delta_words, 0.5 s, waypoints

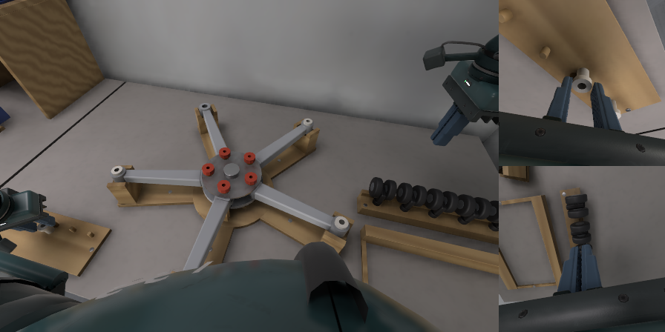R 361 296 329, -2 100 -2, 17 2 99, 3. L -473 485 247, -12 96 27, -92 0 -40, 26. Base. Head 15 49. Camera 531, 0 76 65, 100 0 0

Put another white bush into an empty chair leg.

R right 0 open 4 L up 20 close 13 B500500500
